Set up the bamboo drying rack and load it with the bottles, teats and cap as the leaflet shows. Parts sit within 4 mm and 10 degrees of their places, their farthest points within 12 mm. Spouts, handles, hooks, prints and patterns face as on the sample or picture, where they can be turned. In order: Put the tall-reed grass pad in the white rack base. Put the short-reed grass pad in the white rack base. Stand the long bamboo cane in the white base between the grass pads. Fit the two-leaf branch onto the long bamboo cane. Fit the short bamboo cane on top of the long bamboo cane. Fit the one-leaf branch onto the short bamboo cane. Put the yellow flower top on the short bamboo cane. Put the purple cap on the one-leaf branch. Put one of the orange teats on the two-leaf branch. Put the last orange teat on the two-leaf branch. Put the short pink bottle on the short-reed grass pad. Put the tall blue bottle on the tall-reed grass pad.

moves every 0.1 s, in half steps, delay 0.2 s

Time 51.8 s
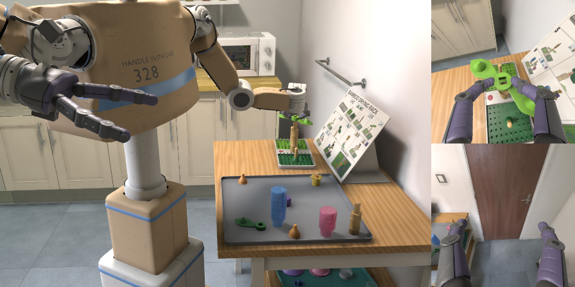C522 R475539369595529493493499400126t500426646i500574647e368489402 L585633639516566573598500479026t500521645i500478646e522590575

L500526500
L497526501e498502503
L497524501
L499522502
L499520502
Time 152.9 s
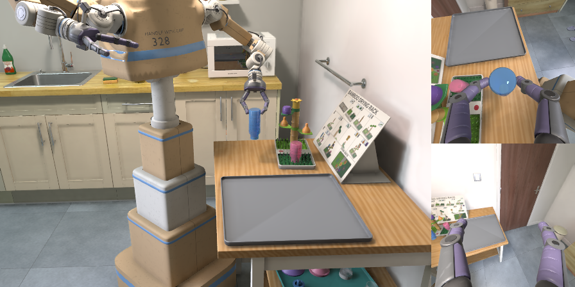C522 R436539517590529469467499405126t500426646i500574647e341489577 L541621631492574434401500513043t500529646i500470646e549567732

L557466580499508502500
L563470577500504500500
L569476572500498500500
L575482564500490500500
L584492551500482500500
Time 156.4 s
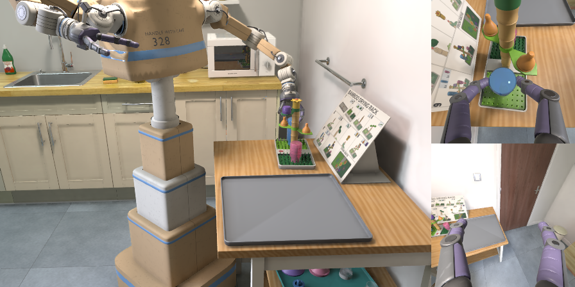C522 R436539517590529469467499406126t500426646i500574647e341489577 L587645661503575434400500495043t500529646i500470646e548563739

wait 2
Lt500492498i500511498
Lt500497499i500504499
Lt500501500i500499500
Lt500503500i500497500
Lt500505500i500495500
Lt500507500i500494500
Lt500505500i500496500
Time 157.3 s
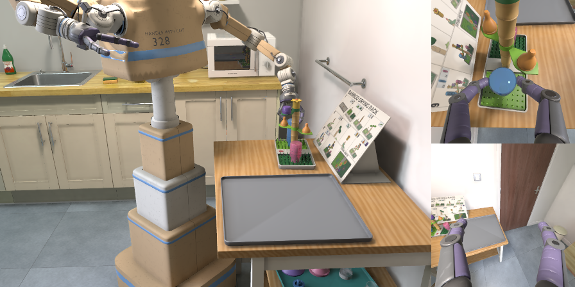C522 R436539517590529468467499406126t500426646i500574647e341489577 L587646661504575434400501495047t500531646i500468646e548564738

Li500499500
hold
hold
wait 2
L500492514
L500486532
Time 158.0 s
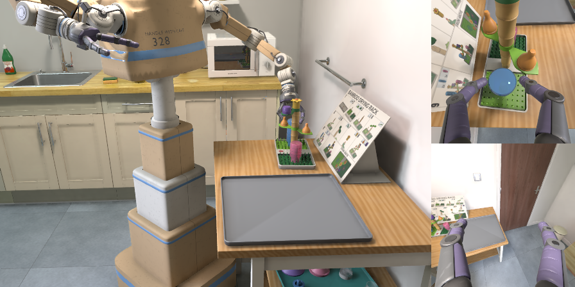C522 R436539517590529468467499406126t500426646i500574647e341489577 L587646661504575434400501495057t500537646i500463646e548564738

L498482552e500464532
L495480571499500502500t500506500i500494500
L488476584t500511500i500488500
L484472586502500501500i500489500
L487468583504502501500
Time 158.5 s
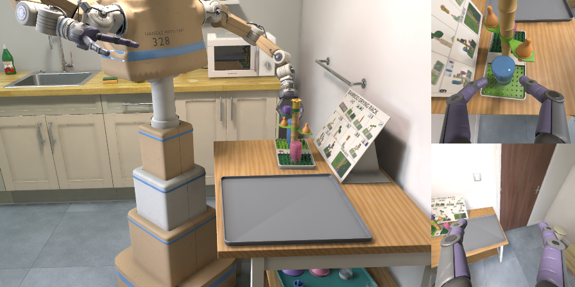C522 R436539517590529469467499405126t500426646i500574647e341489577 L587643671504575434400500495059t500538646i500463646e547557745

L491470574506502499500
L499478555507500500500
L505486532506500502500
L506492516
L500498507
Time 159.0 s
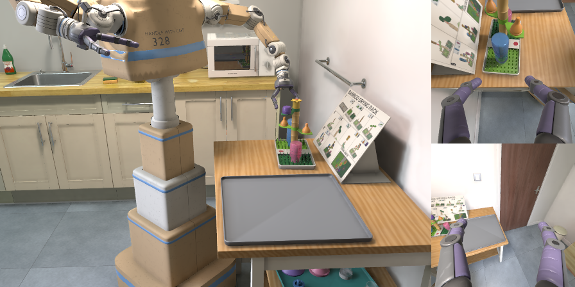C522 R436539517590529468467499406126t500426646i500574647e341489576 L585636691503578437400500495079t500548646i500452647e548538752

hold
hold
hold
hold
hold
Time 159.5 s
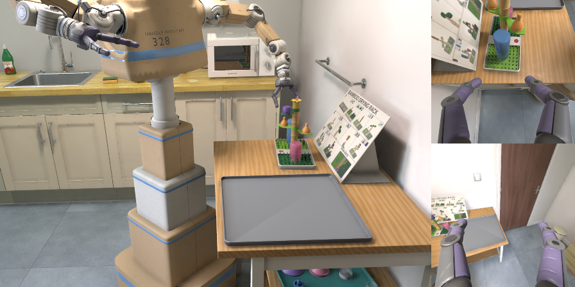C522 R436539517590529468467499406126t500426646i500574647e341489576 L586636694502579438400499495079t500548646i500452647e548537752

hold
hold
hold
hold
hold
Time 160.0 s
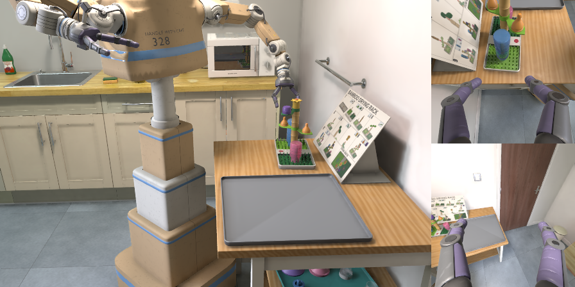C522 R436539517590529468467499406126t500426646i500574647e341489576 L586636694502579438400499495079t500548646i500452647e548537752

done
